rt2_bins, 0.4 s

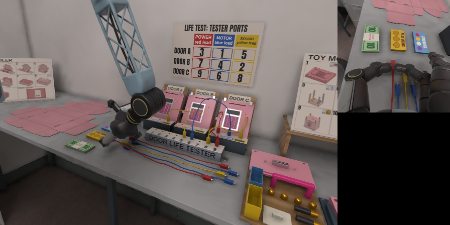R 357 521 38, -41 58 -70, 72 68 14, 5, tips 0 -17 157, 30 97 176, 0 12 160, -30 93 177. Base. Camera 375 -188 402, 27 90 -34, 96 -27 5

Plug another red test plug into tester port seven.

0 121 128 133 125 126 133 255 128 128 128 128 125 129 128 128 128 128 127 128 128 128 128
